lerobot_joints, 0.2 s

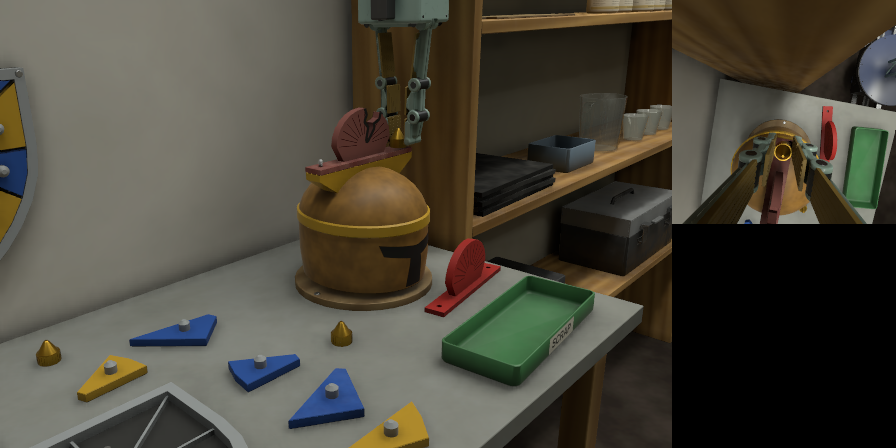R joints -33 44 99 0 38 -60, 705 436 238, 0 0 -100, -100 -5 0, 27. Torso joints 212. Camera 48 1241 420, 68 -67 -32, -71 -71 -3
{"j1.pos": -32.8, "j2.pos": 43.6, "j3.pos": 98.6, "j4.pos": 0.1, "j5.pos": 38.0, "j6.pos": -60.3, "grip.pos": 15, "t1.pos": 212.2}

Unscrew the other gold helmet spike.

{"j1.pos": -32.8, "j2.pos": 43.7, "j3.pos": 98.4, "j4.pos": 0.2, "j5.pos": 37.7, "j6.pos": -80.9, "grip.pos": 8, "t1.pos": 212.2}
